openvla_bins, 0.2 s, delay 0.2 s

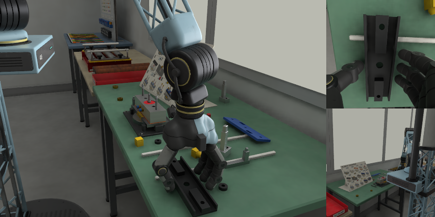R 59 168 655, 1 90 44, 94 -16 31, 67, tips 0 -47 176, 30 43 178, 0 44 178, -30 43 178. Base. Camera 423, 1 -93 -36

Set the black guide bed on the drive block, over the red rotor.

128 128 128 128 128 128 88 128 130 128 128 127 128 128 126 128 128 126 128 128 128 128
